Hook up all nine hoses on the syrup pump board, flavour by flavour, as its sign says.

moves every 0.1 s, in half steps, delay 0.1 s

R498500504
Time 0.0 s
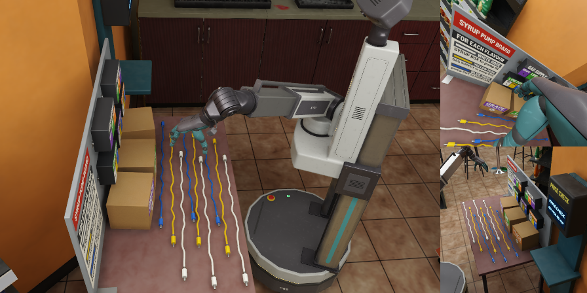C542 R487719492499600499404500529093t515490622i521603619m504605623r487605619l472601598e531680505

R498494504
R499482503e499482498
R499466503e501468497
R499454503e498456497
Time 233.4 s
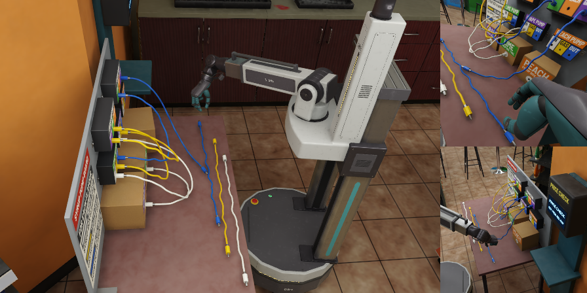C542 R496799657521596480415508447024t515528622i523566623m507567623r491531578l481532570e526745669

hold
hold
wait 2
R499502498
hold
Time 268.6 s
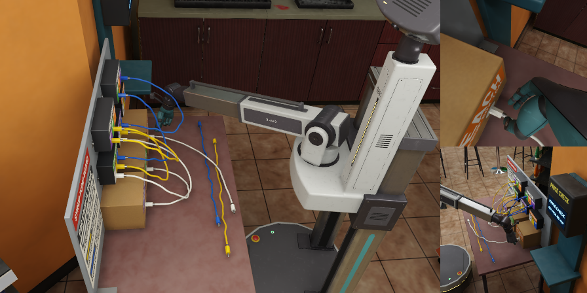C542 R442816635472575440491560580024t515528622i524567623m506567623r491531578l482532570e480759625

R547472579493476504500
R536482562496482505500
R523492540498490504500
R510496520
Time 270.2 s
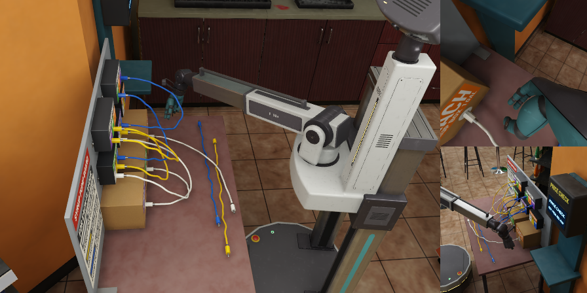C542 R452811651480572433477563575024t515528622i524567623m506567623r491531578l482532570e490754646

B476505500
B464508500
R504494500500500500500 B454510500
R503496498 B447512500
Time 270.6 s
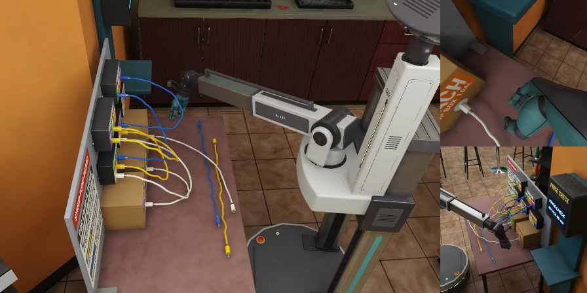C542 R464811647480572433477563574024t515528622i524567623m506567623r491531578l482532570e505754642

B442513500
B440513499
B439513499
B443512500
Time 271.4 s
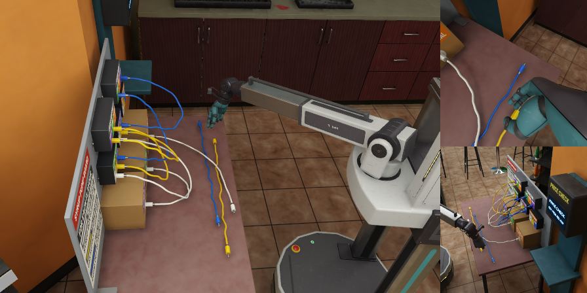C542 R511810635480572433477563574024t515528622i524567623m506567623r491531578l482532570e549755630

hold
hold
R498502501 B500500500
R512498504498494501500
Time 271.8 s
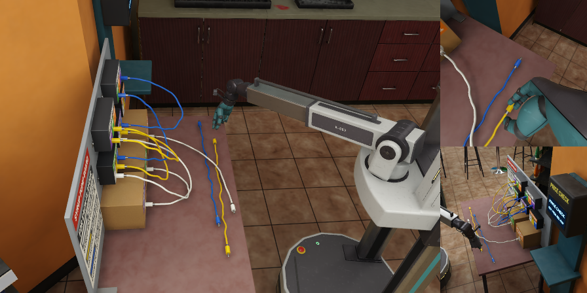C542 R513811635480572433477563574024t515528622i524567623m506567623r491531578l482532570e551755630

R526496505498488504500
R528496485499480506500
R524496459499472510500
R520496445500466512500
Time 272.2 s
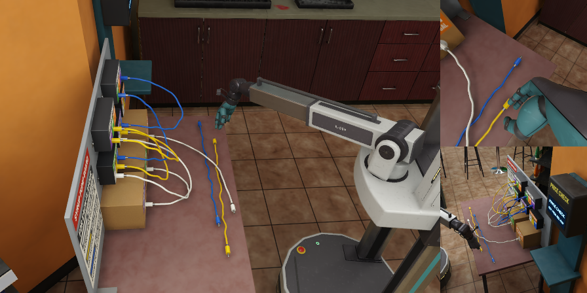C542 R519810633485570431466562571024t515528622i524567623m506567623r491531578l482532570e557755630

R514494439500466512500
R510494437500466514500
R508496436501466516500
R507496439503468517500
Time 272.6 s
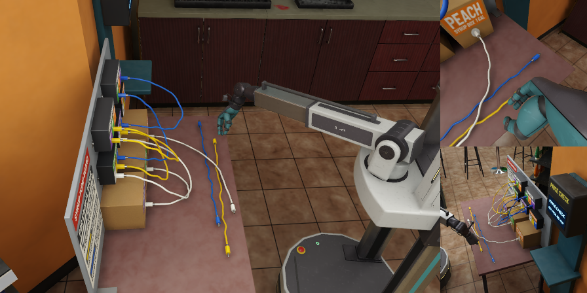C542 R522809621495570429446558561024t515528622i524567623m506567623r491531578l482532570e560755623

R509496438506468517500
R508498436506470517500
R505498436507470519500
R506498437508470521500
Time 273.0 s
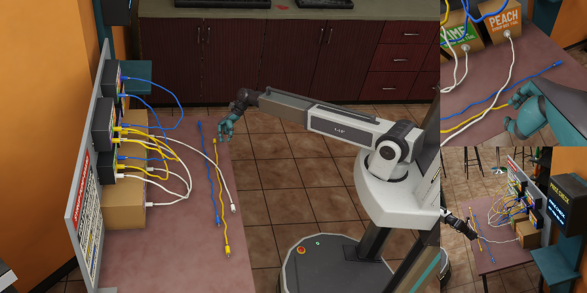C542 R524809607503573432426547547024t515528622i524567623m506567623r491531578l482532570e564756613

R506500437508472521500
R505500436510474520500
R505500436513474520500
R507500435514476522500
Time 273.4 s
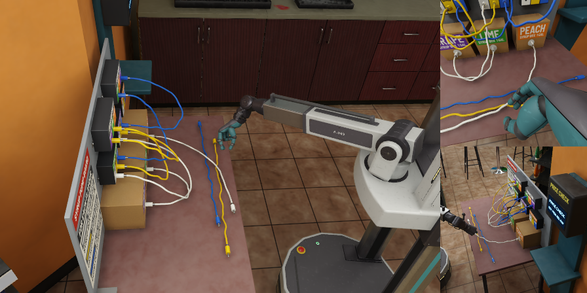C542 R526809591505580440409529530024t515528622i524567623m506567623r491531578l482532570e569757599

R507502435515476524500
R507502435515476524500
R508502434516478523500
R507504432518480522500
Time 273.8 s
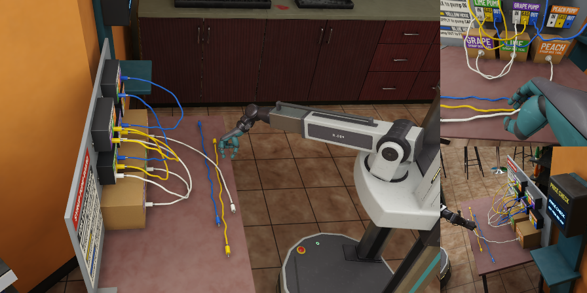C542 R528809577501587451402509515024t515528622i524567623m506567623r491531578l482532570e575759585

R507506432519480523500
R508508429521480522500
R508512422522480520500
R508516410517480516500
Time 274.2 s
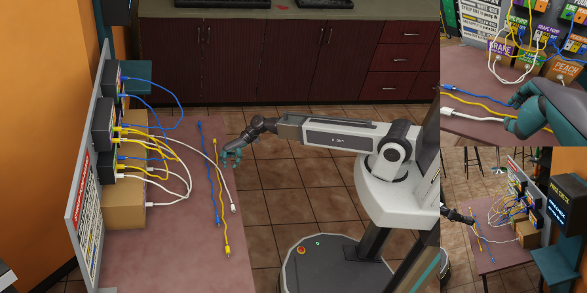C542 R529811564493593463400493502024t515528622i524567623m506567623r491531578l482532570e580760573

R508522403511480510500
R508530403505482504500
R507536413499484498500
R504534441497488495500
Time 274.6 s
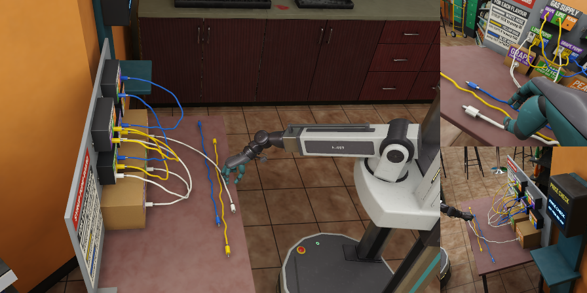C542 R531817541491595471402486484024t515528622i524567623m506567623r491531578l482532570e583765553

R503528470497494495500
R500516488
hold
hold
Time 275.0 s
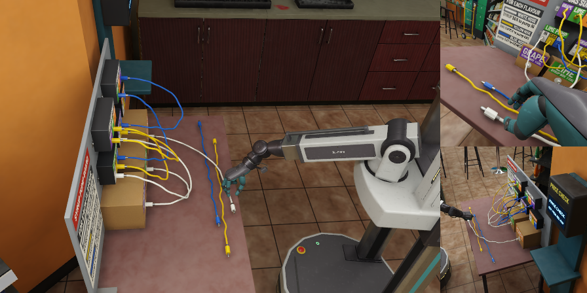C542 R532821535494595469403488480024t515528622i524567623m506567623r491531578l482532570e582768551

hold
hold
hold
R499500503
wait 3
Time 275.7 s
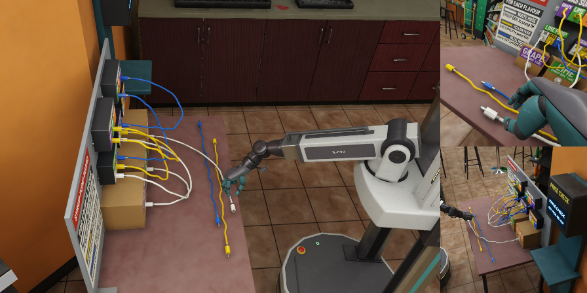C542 R532821535495595469403488481024t515528622i524567623m506567623r491531578l482532570e582768551

R500506486500502500500
R504512472500504500500
R507522470500506500500
R506530475501506502500
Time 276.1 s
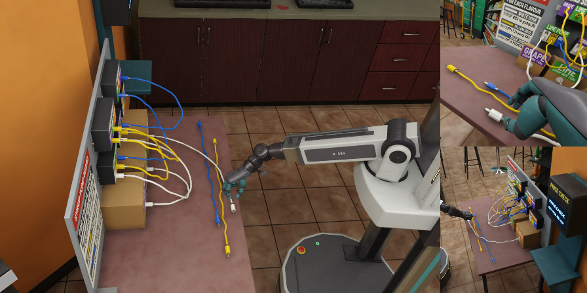C542 R533824530494595469402488483024t515528622i524567623m506567623r491531578l482532570e584770547

R500532486
R500532496
R501528502
R501524502
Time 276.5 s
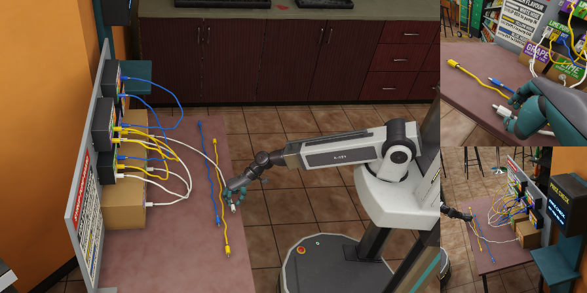C542 R534831529492595470402487485024t515528622i524567623m506567623r491531578l482532570e585776545

R501514502
hold
hold
Rt499498501
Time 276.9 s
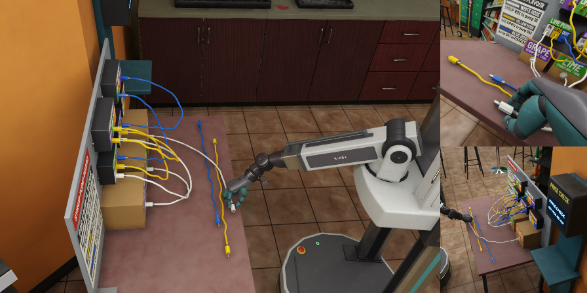C542 R534832529493595470402487484022t516530621i524567623m506567623r491531578l482532570e585777545

hold
R497504499
R497506499t499497501
Rt498497501
